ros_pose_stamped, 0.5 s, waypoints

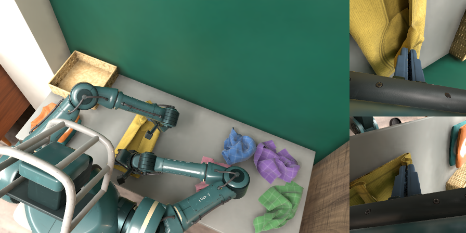R 255 26 814, 0 70 -71, 0 71 70, 2. L 477 -20 840, 25 52 -82, 28 77 58, 3. Base. Camera -36 -297 1911, 46 15 -88, 39 -92 5
right_pose: {position: {x: 0.2549, y: 0.0257, z: 0.8140}, orientation: {x: 0.003, y: -0.925, z: -0.380, w: 0.001}}
right_gripper: {position: 0.0025}
left_pose: {position: {x: 0.4770, y: -0.0197, z: 0.8401}, orientation: {x: 0.175, y: 0.936, z: 0.294, w: 0.078}}
left_gripper: {position: 0.0034}
base: {forward: 0.0000, left: 0.0000, turn_left: 0.000}

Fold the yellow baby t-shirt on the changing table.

right_pose: {position: {x: 0.2547, y: 0.0148, z: 0.8074}, orientation: {x: 0.003, y: -0.899, z: -0.438, w: 0.001}}
right_gripper: {position: 0.0018}
left_pose: {position: {x: 0.4755, y: -0.0417, z: 0.8157}, orientation: {x: 0.230, y: 0.906, z: 0.341, w: 0.096}}
left_gripper: {position: 0.0000}
base: {forward: -0.0003, left: 0.0000, turn_left: 0.000}
